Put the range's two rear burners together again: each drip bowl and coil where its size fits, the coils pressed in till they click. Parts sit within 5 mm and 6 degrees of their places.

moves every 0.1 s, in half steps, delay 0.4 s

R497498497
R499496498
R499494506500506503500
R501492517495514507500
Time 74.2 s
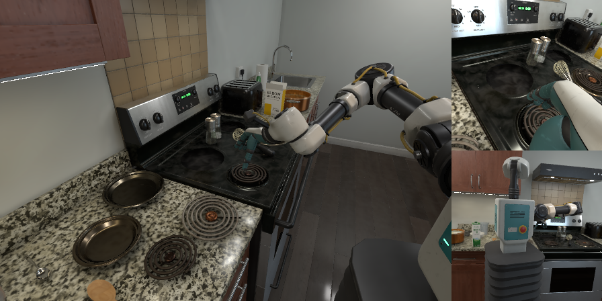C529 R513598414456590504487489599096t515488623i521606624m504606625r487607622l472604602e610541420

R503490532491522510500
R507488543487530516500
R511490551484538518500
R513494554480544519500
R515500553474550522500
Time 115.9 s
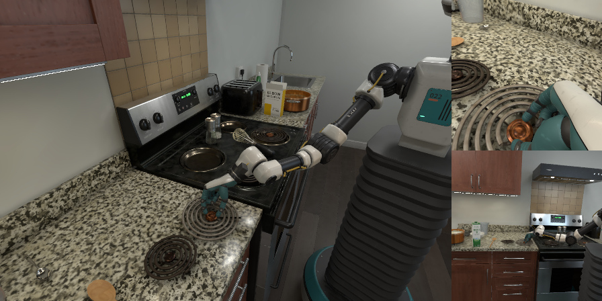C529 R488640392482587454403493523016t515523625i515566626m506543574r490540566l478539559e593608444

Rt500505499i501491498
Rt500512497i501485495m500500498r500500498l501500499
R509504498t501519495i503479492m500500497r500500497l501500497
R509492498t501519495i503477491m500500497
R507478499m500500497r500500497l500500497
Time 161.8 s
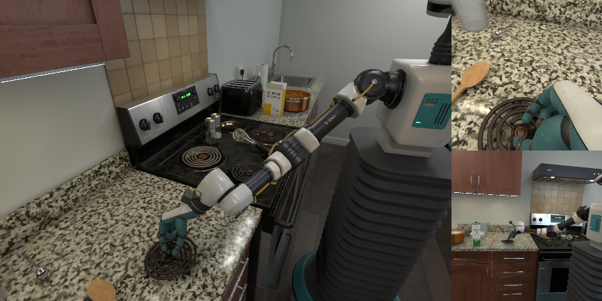C529 R461637354484584448410510543011t515529624i515565625m506543574r490540566l478539560e556599419

R504506502i501493500
Ri501493500
Ri501492499
Ri501491499
Rt500507499i501490497m500500499l500500499
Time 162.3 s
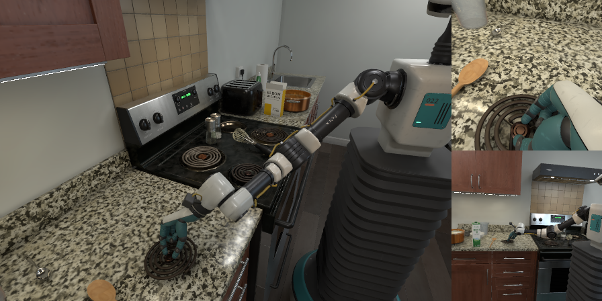C529 R461640354484584448410509543008t515530625i515563626m506543574r490540566l478539560e557600418

Rt501514497i502485494m500500497r500500498l501500497
Rt501518495i503481492r500500497
R507504499m500500497r500500497l501501497
Rm500500497r500500497l501500497
Rm500500497r500500497l500500498
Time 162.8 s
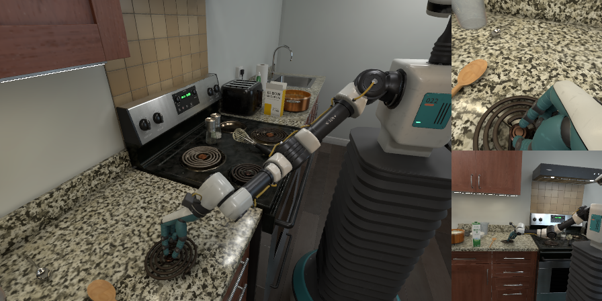C529 R461640355483584448410509543005t516530624i516556626m506543574r490540566l478539559e557600418

R507502499m500500497r500500497l500500498
R507490499
R507474499m500500497r500501497l500501498
R503458500t501514496i503483494m500500497l500501498
R503450503t502516495i503482493m500500497l500501498
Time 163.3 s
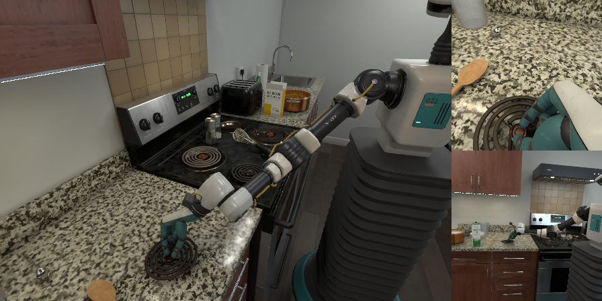C529 R461640354483584448410509543005t516531624i516557626m506544569r490540561l479539555e557600418

R509440508500502503500t502517495m500501497r500501499
R517428514501506502500l500501499
R522406521501510502500r499501499
R528390524501512502500
R530382527500514503500
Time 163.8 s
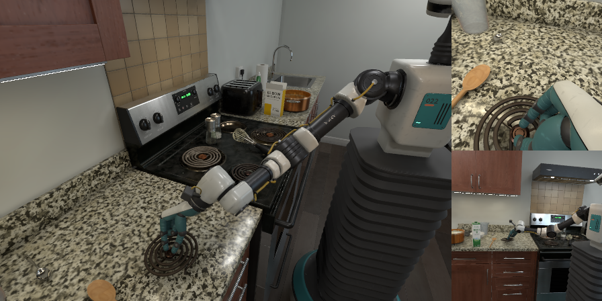C529 R461633354484584448410509543005t514530624i516556626m506544565r490541557l478541552e556599420

R532380526500514503500r500502499
R530380527503514503500
R529386525503514503500
R524406519501510502500
R517432514500508500500
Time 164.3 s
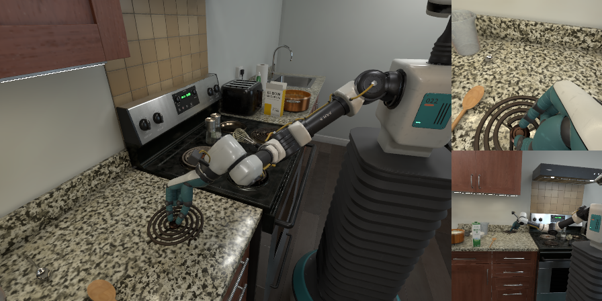C529 R466612359478584450414507551005t514530624i516555626m506545563r490542557l478542551e551595428

R510462509
R507484505
hold
R503494500
hold
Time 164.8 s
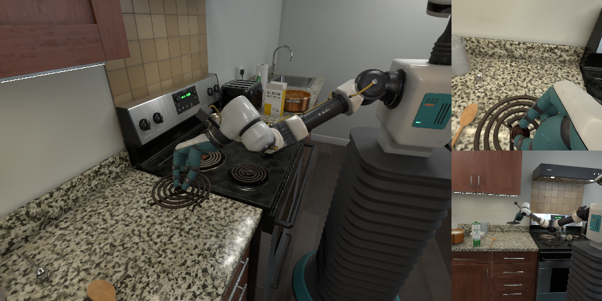C529 R472587365471584454420505560005t514530624i516555626m506545563r490543556l478542551e547589428

hold
B499500498
B495500490
B490500479
B485501468
B481501458
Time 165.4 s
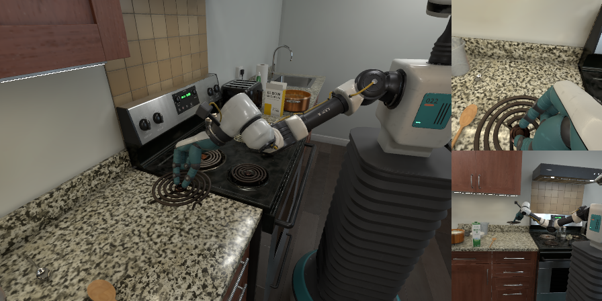C529 R472587365471584454420505560005t514530624i516555626m506545563r490543556l478542551e547588428

B476502448
B472502439
B469502433
B466503427
B464504423
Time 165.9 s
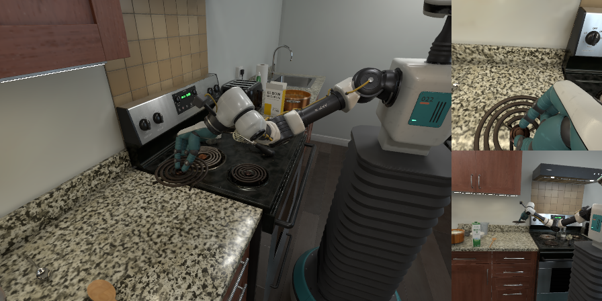C529 R469587387467584457426505567005t514530624i516555626m506545563r490543556l478542551e549588444

B463504419
B462503417
B463503419
B464503422
B465504424
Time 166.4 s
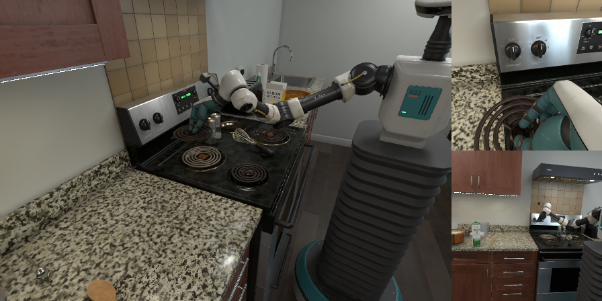C529 R469587445458584465442505582005t514530624i516555626m506545563r490543556l478542551e562588487

B467503429
B471502437
B475502445
B479502454
B483501463
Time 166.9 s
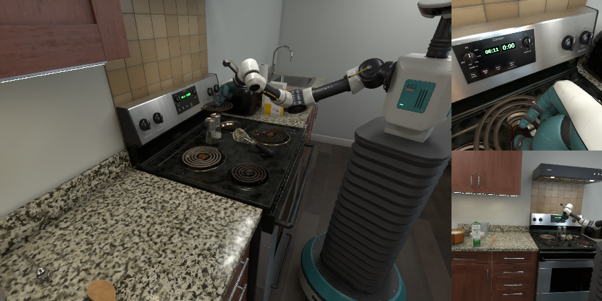C529 R491587519450584479469505595005t514530624i516555626m506545563r490543556l478542551e591588531

B488500475
B493500486
hold
hold
hold
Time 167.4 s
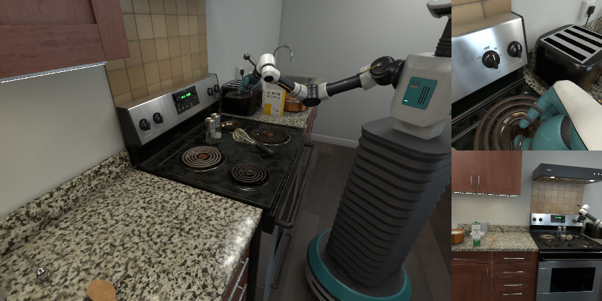C529 R520586568446584490490505599005t514530624i516555626m506545563r490543556l478542551e617588555

hold
hold
hold
R497522505500496500500
R487554513501492502500
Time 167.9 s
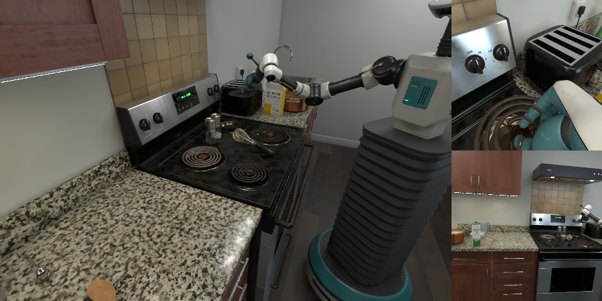C529 R524587573446584492493505600005t513530624i516555626m506545563r490543556l478542551e620588558

R478584521500490503500
R474594525500488503500
R472600526501486504500
R472602526501486504500
R474600525501486504500
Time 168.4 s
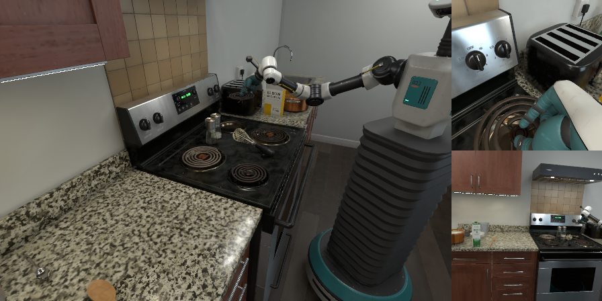C529 R522592574446584491490505599005t513530624i516555626m506545563r490543556l478542551e622590559

R474596522501486504500
R480578517501488504500
R486554512500492503500
R495522507
R501504502
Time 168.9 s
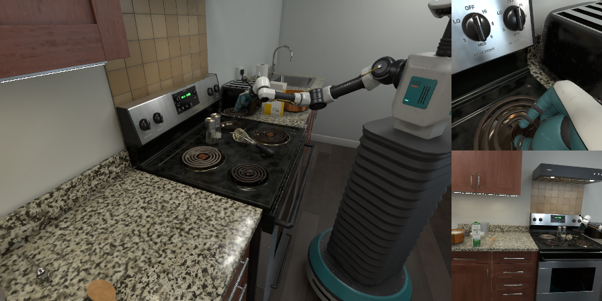C529 R514618581446583484478504598005t513530624i516555626m506545563r490543556l478542551e626595558

hold
hold
hold
R503494497
R503496497
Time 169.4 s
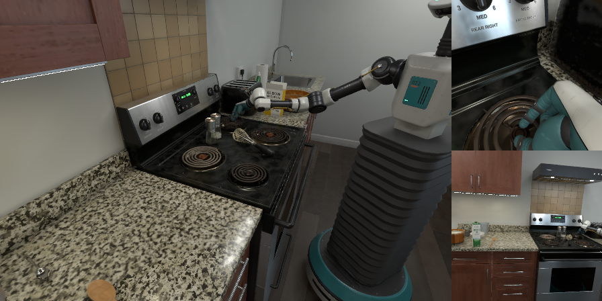C529 R510631584446582481472504596005t513530624i516555626m506545563r490543556l478542551e624598554

R500510497501500502500
R500524497
R499528496501498502500
R500522497
R500512497
R500502497
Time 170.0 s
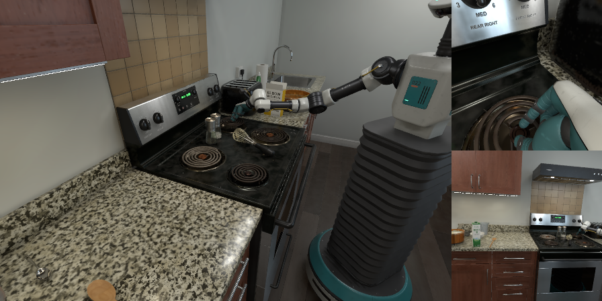C529 R510633583445582481472503596005t513530624i516555626m506545563r490543556l478542551e624598553

R503498497
R506498495
R507498496
R509498498
R507498502
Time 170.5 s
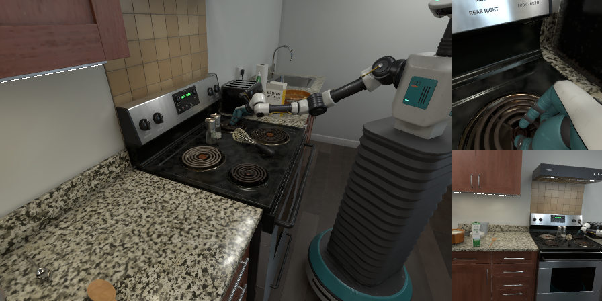C529 R509638583445581481472503596005t513530624i516555626m506545563r490543556l478542551e623599550

R505498503
R503498503
R500498503
R499498498
R499498496
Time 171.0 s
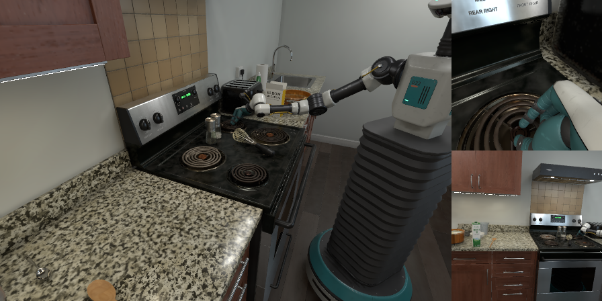C529 R510638583445581481471503596005t514530624i516556626m506545563r490543556l478542551e624600551

R502502496
R505504496
R506504498
R504504499502502499500
hold
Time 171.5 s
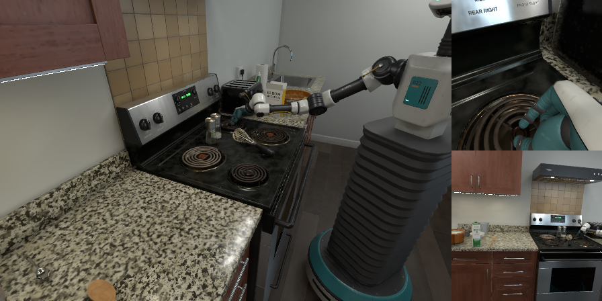C529 R510638583445581481472503596006t514529625i516555626m506545563r490543556l478542551e623599550

hold
R505492496500500500500
R503482495
R502480493
R504484492
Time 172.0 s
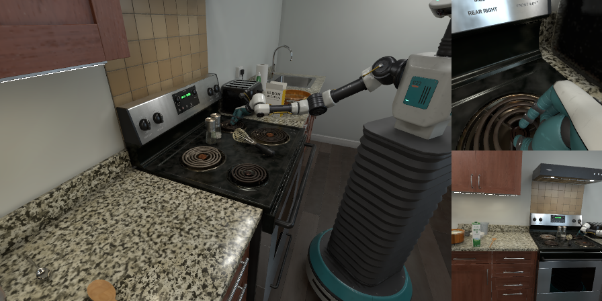C529 R510638583445581482472502596006t514530625i516555626m506545563r490543556l478542551e623599550

R505498493
R505508496
R504508502
hold
R504496505
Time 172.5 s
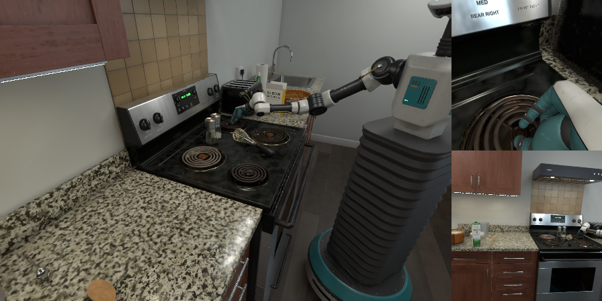C529 R510637582445582482472503596005t513530625i516555626m506545563r490543556l478542551e624600551

R504492505
R503490503
R504486502
hold
R503490500
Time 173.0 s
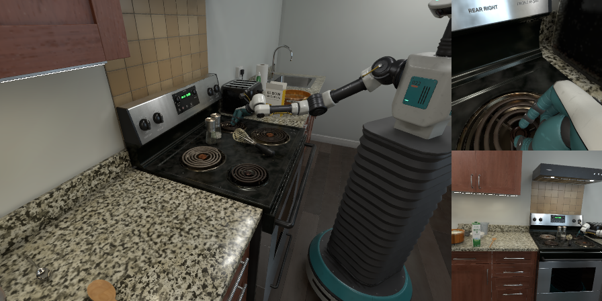C529 R510639583445581482472503596006t514530625i516555626m506545563r490543556l478542551e624600550

R504494499
R504498499
hold
hold
R506506498506500501500t503521493i504478491
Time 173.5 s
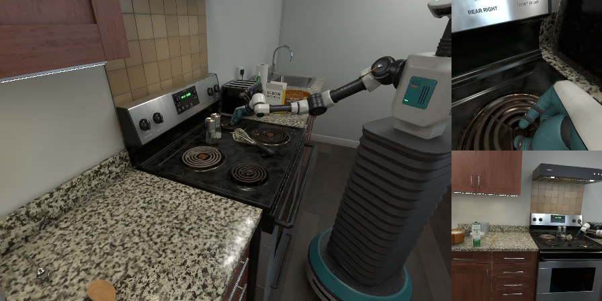C529 R510638583445582482472503596006t513529625i516555626m506545563r490543556l478542551e623600550

R508516494510500502500t505533486i507467482m500500501r500499501l500500501
R508530494t506541480i509461475
R507542496i509460474
R506544498t506540479i509459473m500500499r500501499l501500499
hold
